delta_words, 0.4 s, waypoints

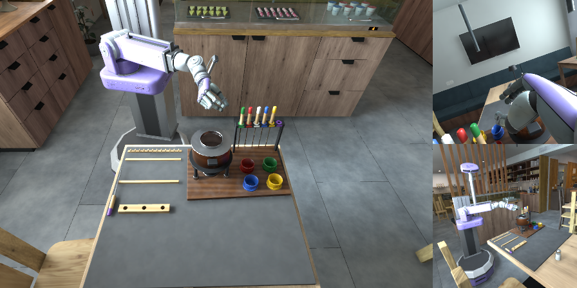R 40 550 728, 74 43 -51, -44 -25 -86, 26, tips 15 27 122, 24 68 123, 6 68 123, -8 32 79, -18 32 70. Base. Camera 841, 2 72 69, 100 -3 0

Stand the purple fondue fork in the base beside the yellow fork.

R left 90 down 3 near 51 tipaway 4 cw 1 tipleft 25 open 1t500500500i500500500r500500500l500500500 B500500500
